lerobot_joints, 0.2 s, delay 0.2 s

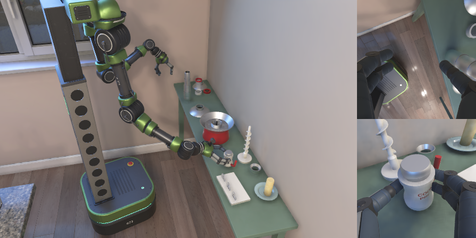R joints 53 2 68 85 -55 -1, 508 -579 772, 75 -57 -34, -61 -80 1, 39, tips 0 -27 144, 12 30 146, -12 29 146. L joints 9 -2 117 30 -78 131, 525 239 902, 19 3 -98, 75 -65 12, 73, tips 0 45 146, 12 -44 147, -12 -44 147. Torso joints 633. Base. Camera -201 -1447 1806, 36 73 -58, 89 -45 -1
{"right_j1.pos": 52.9, "right_j2.pos": 1.9, "right_j3.pos": 68.3, "right_j4.pos": 84.8, "right_j5.pos": -54.6, "right_j6.pos": -0.6, "right_grip.pos": 31, "right_thumb_x.pos": 0.0, "right_thumb_y.pos": -27.4, "right_thumb_z.pos": 144.1, "right_index_x.pos": 11.5, "right_index_y.pos": 29.7, "right_index_z.pos": 146.2, "right_middle_x.pos": -11.5, "right_middle_y.pos": 28.6, "right_middle_z.pos": 146.3, "left_j1.pos": 9.4, "left_j2.pos": -1.6, "left_j3.pos": 117.1, "left_j4.pos": 30.0, "left_j5.pos": -77.8, "left_j6.pos": 131.1, "left_grip.pos": 58, "left_thumb_x.pos": 0.0, "left_thumb_y.pos": 45.5, "left_thumb_z.pos": 145.6, "left_index_x.pos": 11.5, "left_index_y.pos": -44.3, "left_index_z.pos": 146.7, "left_middle_x.pos": -11.5, "left_middle_y.pos": -44.3, "left_middle_z.pos": 146.7, "t1.pos": 632.6, "forward.pos": 0.0, "left.pos": 0.0, "turn_left.pos": 0.0}

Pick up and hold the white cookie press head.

{"right_j1.pos": 52.4, "right_j2.pos": -3.8, "right_j3.pos": 86.3, "right_j4.pos": 73.1, "right_j5.pos": -62.7, "right_j6.pos": 10.7, "right_grip.pos": 19, "right_thumb_x.pos": 0.0, "right_thumb_y.pos": 4.0, "right_thumb_z.pos": 131.0, "right_index_x.pos": 11.5, "right_index_y.pos": 1.8, "right_index_z.pos": 137.3, "right_middle_x.pos": -11.5, "right_middle_y.pos": 1.6, "right_middle_z.pos": 137.4, "left_j1.pos": 2.4, "left_j2.pos": 11.4, "left_j3.pos": 101.0, "left_j4.pos": 23.8, "left_j5.pos": -73.9, "left_j6.pos": 140.9, "left_grip.pos": 58, "left_thumb_x.pos": 0.0, "left_thumb_y.pos": 46.0, "left_thumb_z.pos": 145.6, "left_index_x.pos": 11.5, "left_index_y.pos": -45.0, "left_index_z.pos": 147.0, "left_middle_x.pos": -11.5, "left_middle_y.pos": -45.0, "left_middle_z.pos": 147.0, "t1.pos": 632.8, "forward.pos": 0.0, "left.pos": 0.0, "turn_left.pos": 0.0}
